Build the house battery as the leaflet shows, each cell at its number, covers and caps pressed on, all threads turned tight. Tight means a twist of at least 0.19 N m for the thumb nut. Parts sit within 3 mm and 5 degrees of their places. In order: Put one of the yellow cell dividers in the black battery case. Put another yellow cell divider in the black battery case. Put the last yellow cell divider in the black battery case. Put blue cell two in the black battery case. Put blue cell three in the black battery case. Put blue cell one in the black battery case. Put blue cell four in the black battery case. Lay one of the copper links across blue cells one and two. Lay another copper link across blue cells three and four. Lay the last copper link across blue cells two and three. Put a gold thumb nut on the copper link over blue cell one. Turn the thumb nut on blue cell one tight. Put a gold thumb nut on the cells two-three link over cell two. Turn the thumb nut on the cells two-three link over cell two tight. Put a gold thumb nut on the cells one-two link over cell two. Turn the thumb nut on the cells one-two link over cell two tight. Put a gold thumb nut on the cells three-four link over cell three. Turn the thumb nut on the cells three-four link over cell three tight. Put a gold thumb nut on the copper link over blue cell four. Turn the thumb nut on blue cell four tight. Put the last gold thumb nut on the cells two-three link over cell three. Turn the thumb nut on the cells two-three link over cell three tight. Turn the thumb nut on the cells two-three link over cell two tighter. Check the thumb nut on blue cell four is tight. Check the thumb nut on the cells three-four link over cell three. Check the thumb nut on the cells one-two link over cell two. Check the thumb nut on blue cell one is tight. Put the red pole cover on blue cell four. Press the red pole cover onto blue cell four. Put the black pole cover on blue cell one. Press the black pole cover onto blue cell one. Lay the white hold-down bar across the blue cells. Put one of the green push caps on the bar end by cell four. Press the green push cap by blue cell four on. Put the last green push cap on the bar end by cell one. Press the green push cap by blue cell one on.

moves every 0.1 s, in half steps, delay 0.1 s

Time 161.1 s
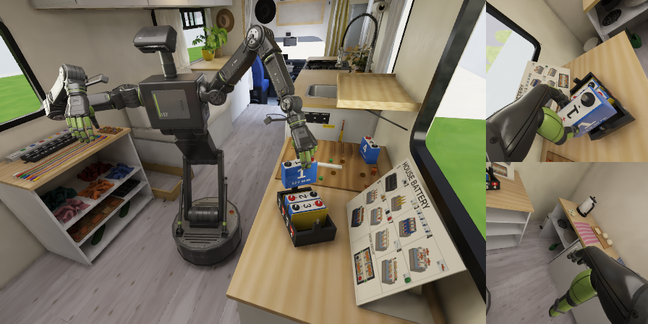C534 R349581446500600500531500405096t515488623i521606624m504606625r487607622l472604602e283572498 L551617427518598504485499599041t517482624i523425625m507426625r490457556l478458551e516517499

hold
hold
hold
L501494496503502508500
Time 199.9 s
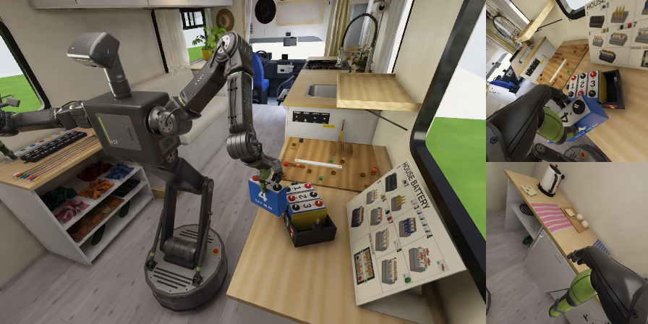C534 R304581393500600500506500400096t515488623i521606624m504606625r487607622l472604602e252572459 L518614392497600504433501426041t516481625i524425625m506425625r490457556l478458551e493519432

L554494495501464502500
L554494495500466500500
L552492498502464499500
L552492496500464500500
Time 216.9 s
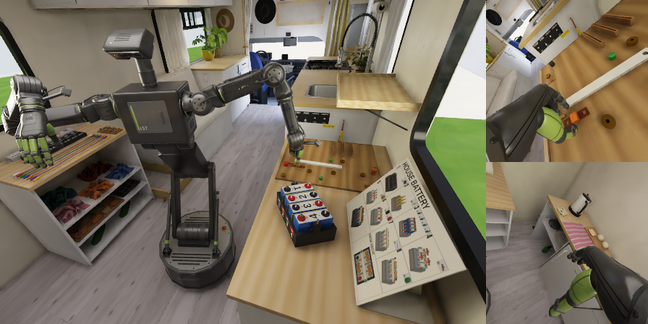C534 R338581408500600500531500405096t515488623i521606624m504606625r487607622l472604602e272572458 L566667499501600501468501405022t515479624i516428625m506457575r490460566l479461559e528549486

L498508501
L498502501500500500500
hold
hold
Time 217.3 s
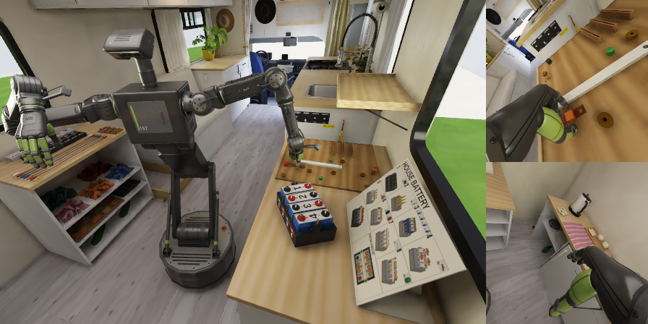C534 R338581408500600500531500405096t515488623i521606624m504606625r487607622l472604602e272572458 L566670499501600501468501405022t515479624i516428625m506457575r490460566l479461559e529553485

hold
Lt500494500i499503500
hold
Li500503500
Lt500496500i500504500
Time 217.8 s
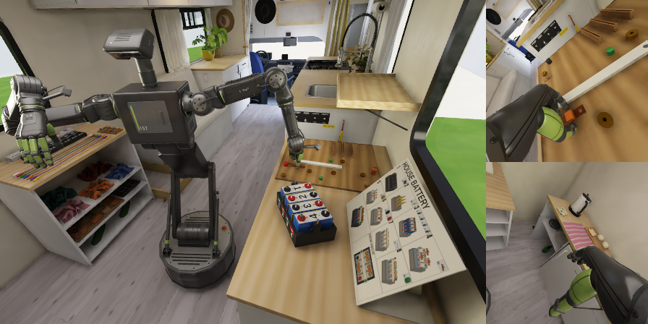C534 R338581408500600500531500405096t515488623i521606624m504606625r487607622l472604602e272572458 L566670499501600501468501405016t515474624i515430625m506457575r490460566l479461559e529553485

Lt500496500
Lt500496500i500504500
Lt500496500i500504500
Lt500496500i500504500
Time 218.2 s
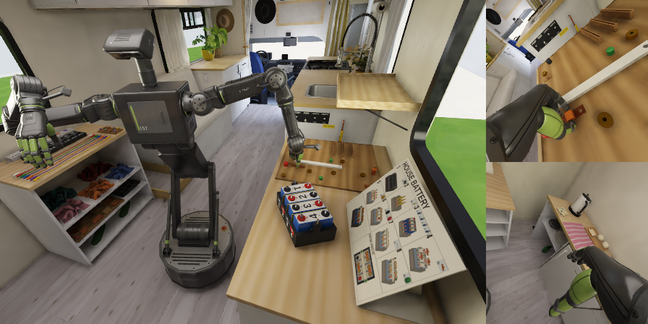C534 R338581408500600500531500405096t515488623i521606624m504606625r487607622l472604602e272572458 L566670499501600501468501405010t515470624i515433625m506457575r490460566l479461559e529553485

Lt500496500i500504500
Lt500500499i500501500
Lt501494498i501506498m500500499r500500499l500500499
Lt501487496i502512496m500500497r500500497l500500498
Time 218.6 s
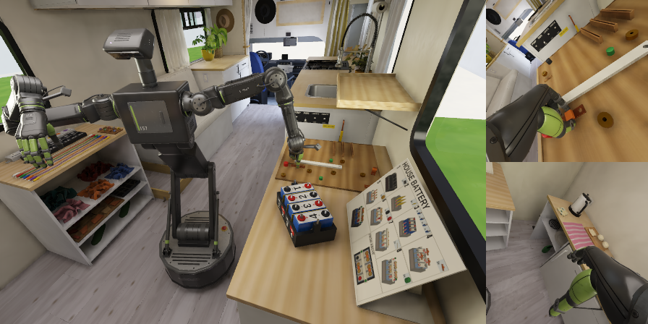C534 R338581408500600500531500405096t515488623i521606624m504606625r487607622l472604602e272572458 L566670499501600501468501405007t515468624i515436625m506457574r490460566l479461559e529553485

Lt501483495i502516495l501500497
Lm500500497r500500497
Lm500500497r500500497l501499497
Lm500500497
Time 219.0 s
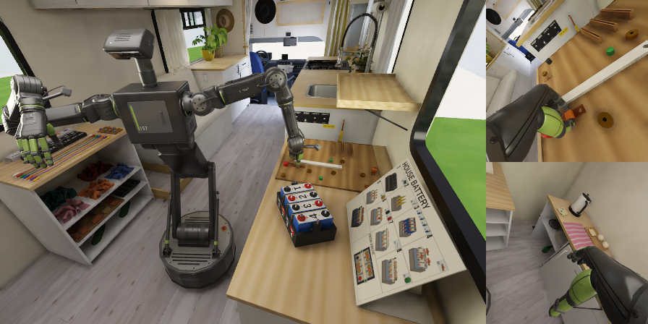C534 R338581408500600500531500405096t515488623i521606624m504606625r487607622l472604602e272572458 L566670499501600501468501405005t515466624i515437625m506456571r490460562l479461556e529553485

Lm500500497r500500497l500500498
Lm500500497r500500497l500500498
hold
L498482501m500500497r500499498l500499498
L498456501
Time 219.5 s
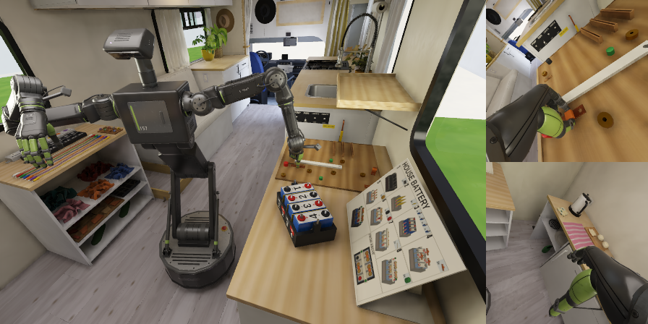C534 R338581408500600500531500405096t515488623i521606624m504606625r487607622l472604602e272572458 L566670499501600501468501405005t515466624i515437625m506456567r490460559l479460553e529553485

L498430501t502485495m500500497r500499498
L498410501
L495406487500506500500m500499498r499499499l500499499
L495418462498516501500
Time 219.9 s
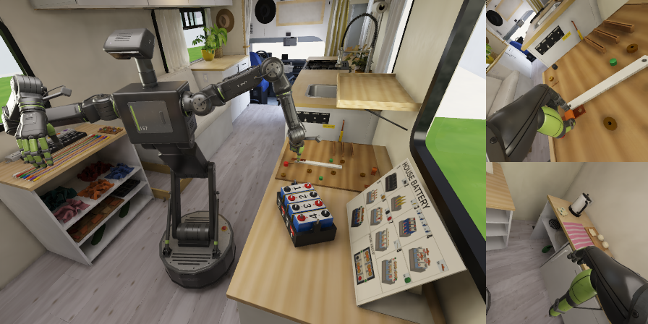C534 R338581408500600500531500405096t515488623i521606624m504606625r487607622l472604602e272572458 L566654499501600501467501406005t515466624i515437625m506456564r490459557l479460552e523537489

L493440441500524500500
L494464424500530500500r500498499
L493480417500534500500e497494497
L493484415500536500500
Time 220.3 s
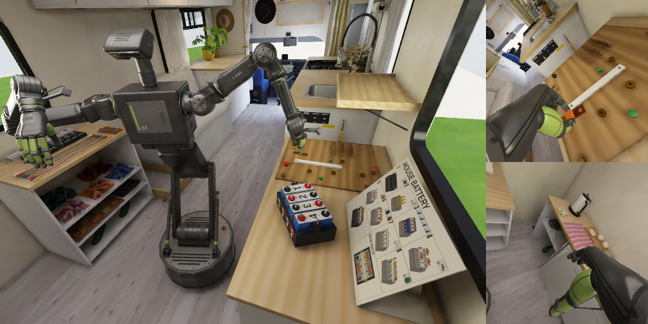C534 R338581408500600500531500405096t515488623i521606624m504606625r487607622l472604602e272572458 L565643485501600501450501414005t515466624i515437625m506455563r490457556l478459551e520531489

L491486416500534500500
L492484418500534500500
L492484418498534501500
L491484416498534501500
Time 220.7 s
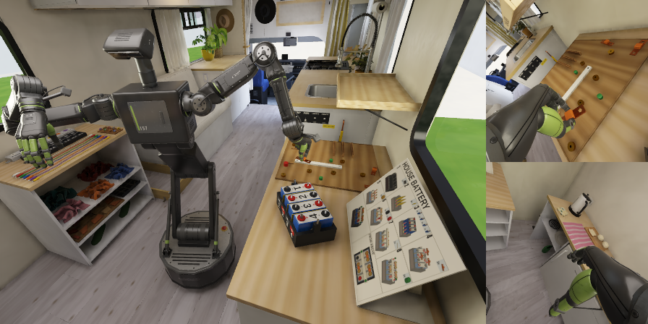C534 R338581407500600500531500405096t515488623i521606624m504606625r487607622l472604602e272572458 L564641468501600501431501427005t515466624i515437625m506455563r490457556l478459551e520531487

L491484416500536500500
L492482418500536500500
L493482417498534501500
L492482418497534499500
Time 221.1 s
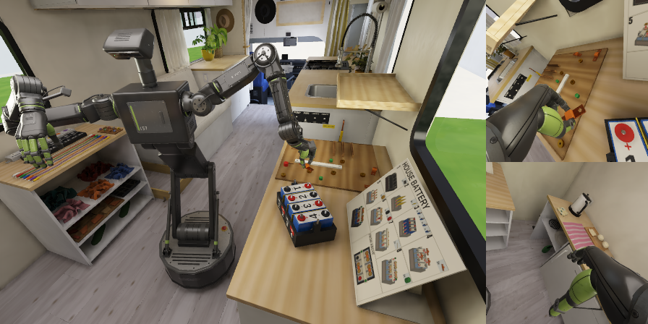C534 R338581407500600500531500405096t515488623i521606624m504606625r487607622l472604602e272572458 L562637447501600501413501451005t515466624i515437625m506455563r490457556l478459551e522534484

L492484418499534498500
L492484418500534500500
L492484424500532500500
L494484436497528499500
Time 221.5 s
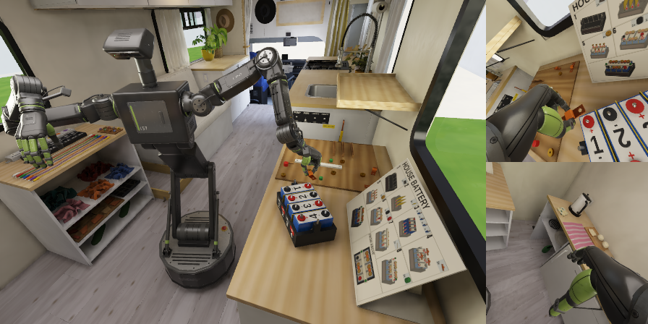C534 R338581407500600500531500405096t515488623i521606624m504606625r487607622l472604602e272572458 L561634429501600501403501474005t515466624i515437625m506455563r490457556l478459551e524538481

L496490459498518501500
L496494484
hold
hold
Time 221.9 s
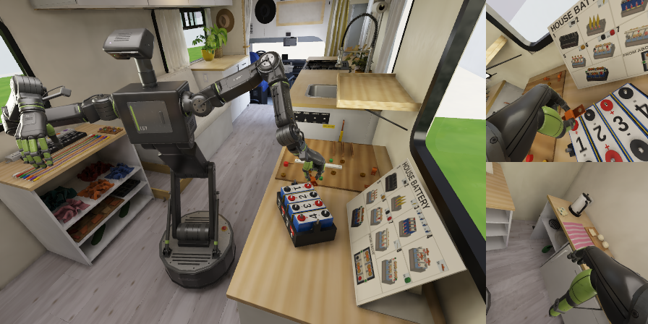C534 R338581407500600500531500405096t515488623i521606624m504606625r487607622l472604602e272572458 L560633422500600500401500485005t515466624i515437625m506455563r490457556l478459551e525540480

hold
hold
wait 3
L498526501499498498500
L497550499499496498500
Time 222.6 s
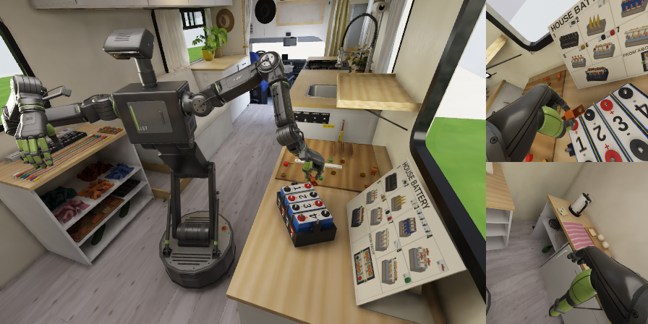C534 R338581407500600500531500405096t515488623i521606624m504606625r487607622l472604602e272572458 L560635422501600500401501484005t515466624i515437625m506455563r490457556l478459551e525541480

L498540501
hold
hold
hold
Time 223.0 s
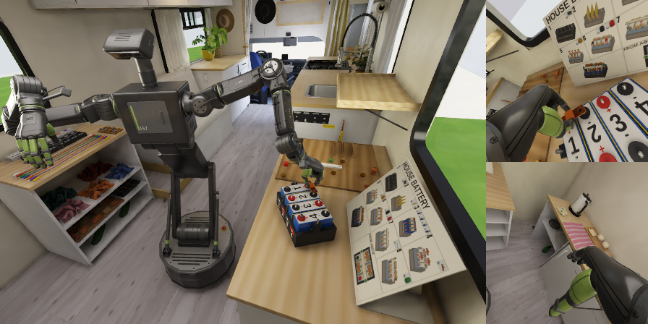C534 R338581407500600500531500405096t515488623i521606624m504606625r487607622l472604602e272572458 L560641421501600500401501483005t515466624i515437625m506455563r490457556l478459551e527545478

L496496501
hold
hold
L498500501500498500500
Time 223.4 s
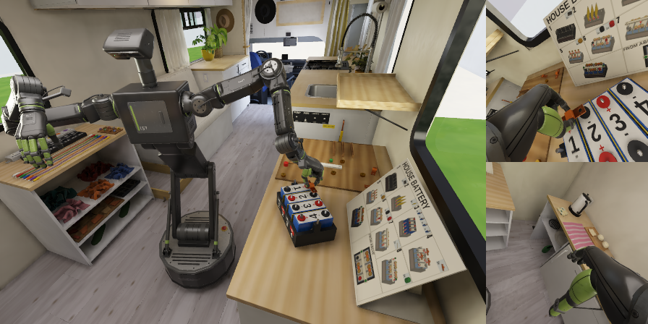C534 R338581407500600500531500405096t515488623i521606624m504606625r487607622l472604602e272572458 L560640421501600500401501483005t515466624i515437625m506455563r490457556l478459551e527545478

R499498503 L498504501
L498506501
L499506503
L499506503
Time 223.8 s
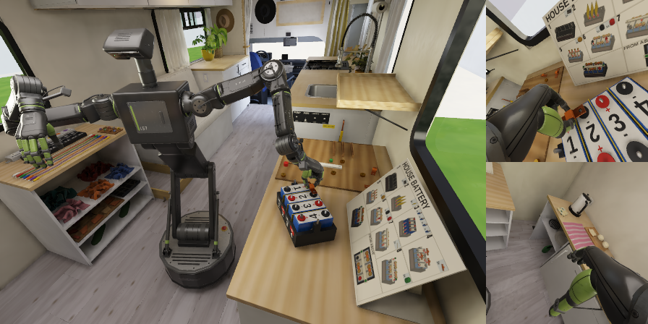C534 R338581407500600500531500405096t515488623i521606624m504606625r487607622l472604602e272572458 L560642421501600500402501482005t515466624i515437625m506455563r490457556l478459551e527547478

L499506503
L498506501
L496506501
L496506501
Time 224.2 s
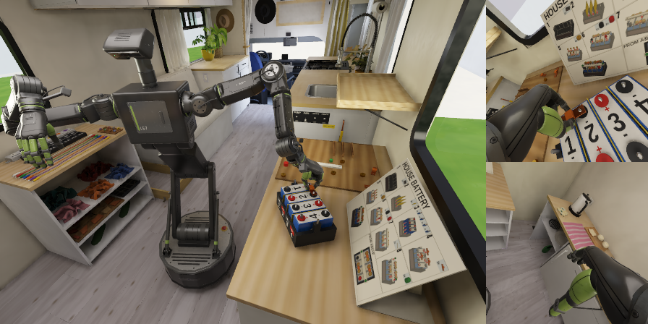C534 R338581407500600500531500405096t515488623i521606624m504606625r487607622l472604602e272572458 L560644421501600500402501482005t515466624i515437625m506455563r490457556l478459551e528549477

hold
L499500503
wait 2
Lt500492498i501508498
Lt500501500i500501500
Lt500502500i500498500
Lt500504500i500496500
Lt500508500i500493500m500500502r500501502l500501502
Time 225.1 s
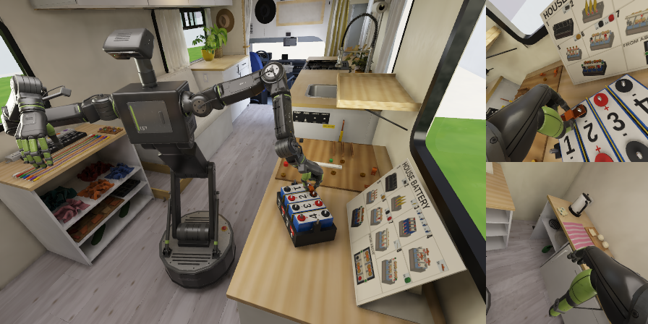C534 R338581407500600500531500405096t515488623i521606624m504606625r487607622l472604602e272572458 L560645421501600500402501482008t515468624i515436625m506455563r490457556l478459551e528549477

Lt500508500i500494500m500501506r500504503l501503503
Li500498500m500500507r500501505l500502505
Lt500502500m500500506r500501503
Li500501500m500500506r500499505l500500502
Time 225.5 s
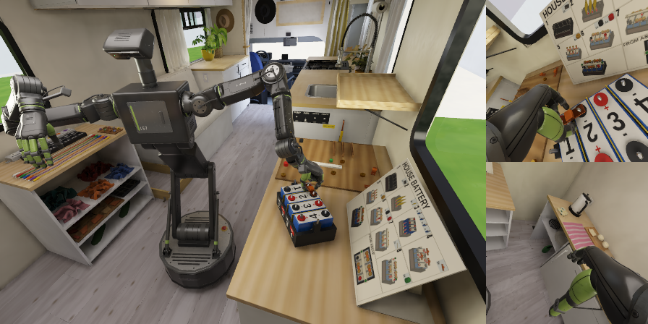C534 R338581407500600500531500405096t515488623i521606624m504606625r487607622l472604602e272572458 L560645421501600500402501482019t515476624i515429625m506456569r490459560l478461555e528549477

Lm500501504l501500502
Lm500500502r500499503
Lm500500501r500500502l501500502
L499494503l500500502
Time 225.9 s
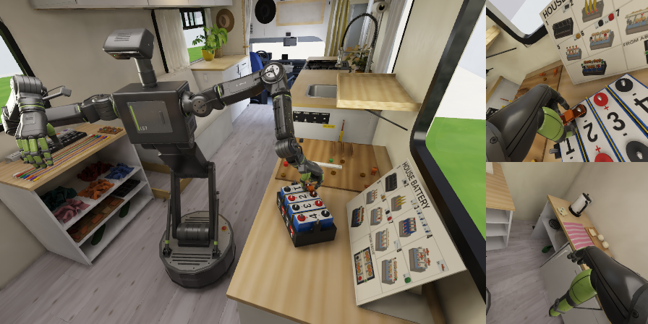C534 R338581407500600500531500405096t515488623i521606624m504606625r487607622l472604602e272572458 L560645421501600500402501482019t515477624i515430625m507457573r490459564l479461558e528549477

L499488503
L498468501r500501501
L498436501e484454508
L498432501
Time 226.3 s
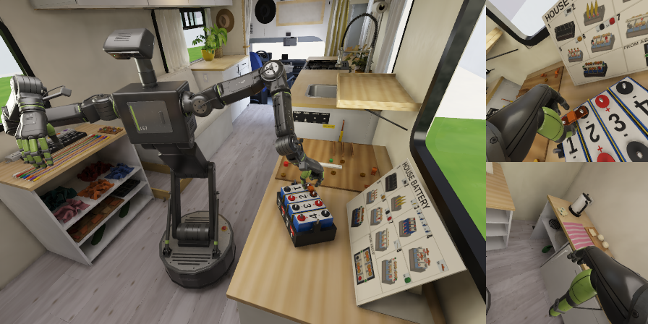C534 R338581407500600500531500405096t515488623i521606624m504606625r487607622l472604602e272572458 L560638421501600500402501482018t515477624i515430625m507457574r490460566l478461559e526544478

L497462503
hold
hold
hold
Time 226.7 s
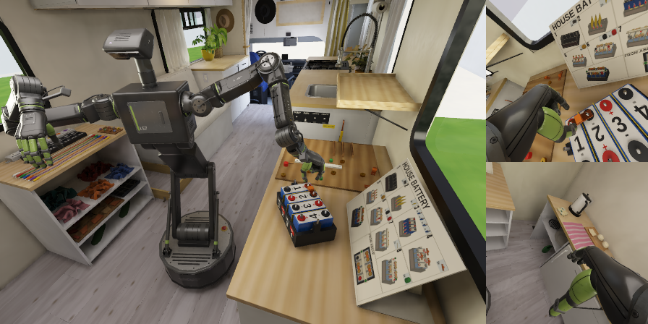C534 R338581407500600500531500405096t515488623i521606624m504606625r487607622l472604602e272572458 L560634421501600500402501482018t515477624i515430625m507457574r490460566l478461559e525541479

hold
hold
B500506505
B501517514
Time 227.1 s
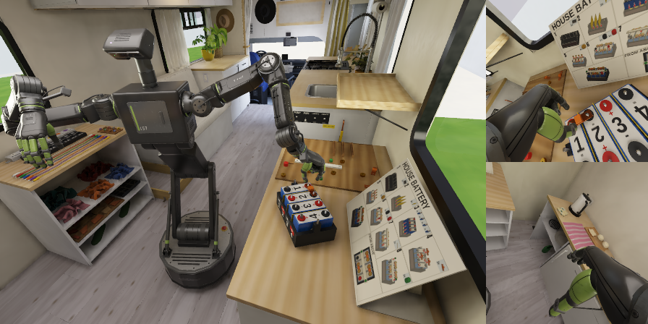C534 R338581407500600500532500405096t515488623i521606624m504606625r487607622l472604602e273572457 L561633422501600500402501482018t515477624i515430625m507457574r490460566l478461559e526541480

B502529524
B502540532
B502548538
B502552542
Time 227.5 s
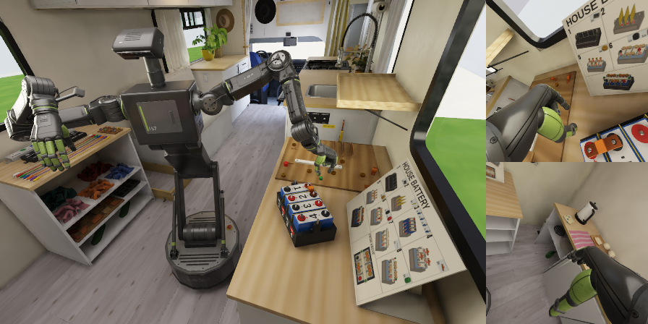C534 R363581400500600500540500408096t515488623i521606624m504606625r487607622l472604602e293572444 L583634435501600500404501473018t515477624i515430625m507457574r490460566l478461559e543541489

B502553543
B502551541
B501545537
B501538532
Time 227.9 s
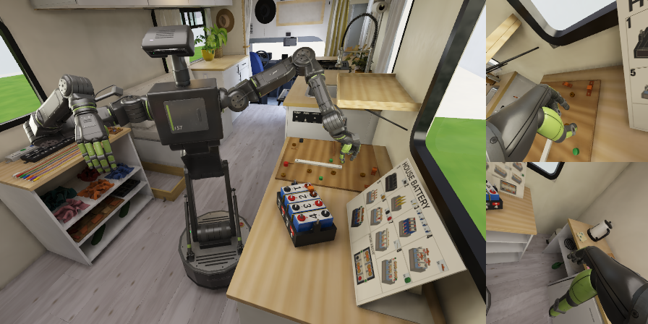C534 R395581395499600500550500413096t515488623i521606624m504606625r487607622l472604602e316572433 L610634454501600500407501462018t515477624i515430625m507457574r490460566l478461559e560541502

B501529524
B501518514
hold
hold
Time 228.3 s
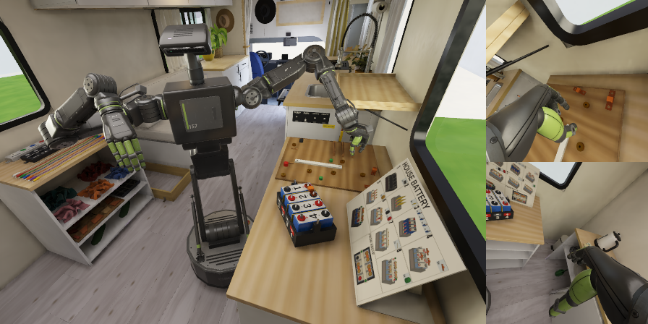C534 R413581394499600500555500417096t515488623i521606624m504606625r487607622l472604602e333572426 L623634467501600500410501457018t515477624i515430625m507457574r490460566l478461559e573540513

hold
hold
hold
hold
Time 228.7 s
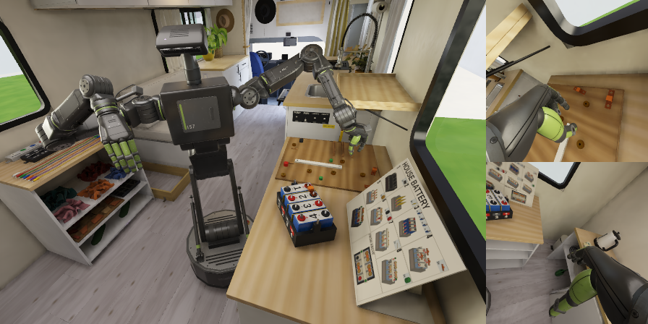C534 R410581393500600500555500417096t515488623i521606624m504606625r487607622l472604602e333572426 L621633466501600500410501457018t515477624i515430625m507457574r490460566l478461559e573541513

hold
L496496501
hold
hold
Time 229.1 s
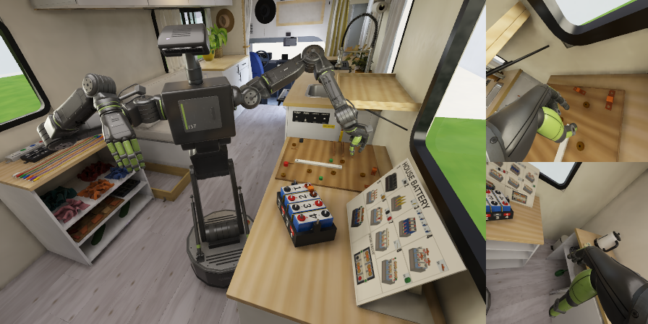C534 R411581394500600500555500417096t515488623i521606624m504606625r487607622l472604602e334572425 L622634466501600500410501457018t515477624i515430625m507457574r490460566l478461559e573541513

L507508495497492499500t500502500i500498500
L517518489492484496500
L524528485490476495500
L527530482489472493500
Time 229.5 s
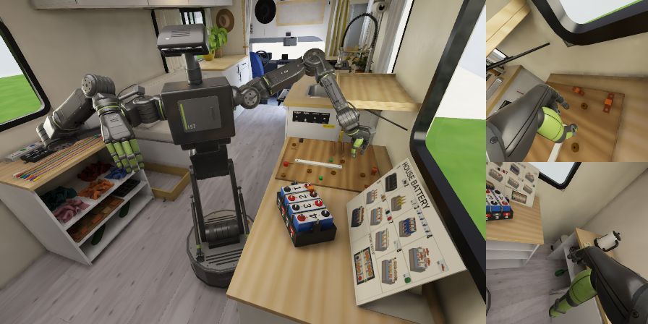C534 R411581394500600500555500417096t515488623i521606624m504606625r487607622l472604602e334572425 L626637463503600496415501447021t515478624i515428625m507457574r490460566l478461559e576547511

L527534480491470493500
L528534477490470491500
L528534477490470491500
L526532478490470489500
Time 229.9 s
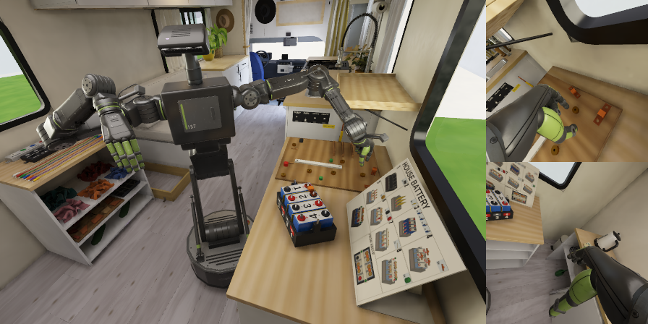C534 R411581394500600500555500417096t515488623i521606624m504606625r487607622l472604602e334572425 L632646458510599491430501429021t515478624i515428625m507457574r490460566l478461559e580567509

L527532480491470488500
L526534478491470488500
L523536475491470488500
L522532473493472488500
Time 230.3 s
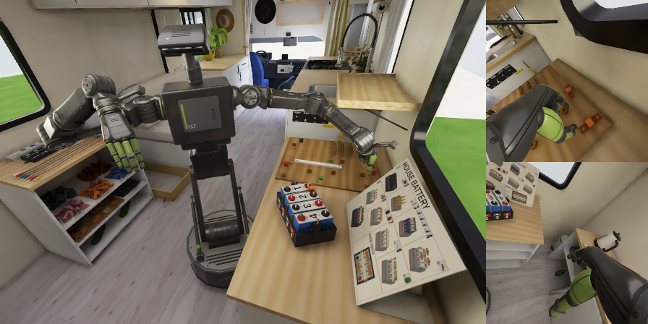C534 R412581394500600500555500417096t515488623i521606624m504606625r487607622l472604602e334572425 L638653455519597488446501416021t515478624i515428625m507457574r490460566l478461559e579588506

L519528476496476489500
L515520482497482491500
L507510491498490494500
hold
